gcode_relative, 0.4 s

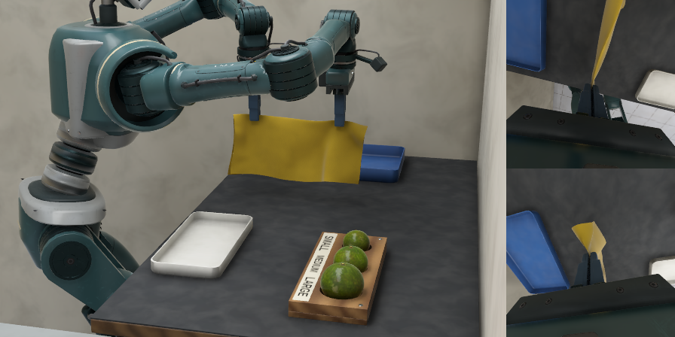R 479 -222 191, 5 7 -100, -56 -82 -9, 2. L 323 -116 193, 5 6 -100, -56 -82 -8, 2. Base. Camera -333 -1822 606, 34 90 -28, 93 -36 0

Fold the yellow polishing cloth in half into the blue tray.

T1 G91 G1 X51.2 Y64.9 Z1.7 A7.3 B-4.4 C-0.8 S2.3
T2 G91 G1 X52.3 Y66.2 Z1.6 A6.5 B-4.4 C-0.2 S1.4
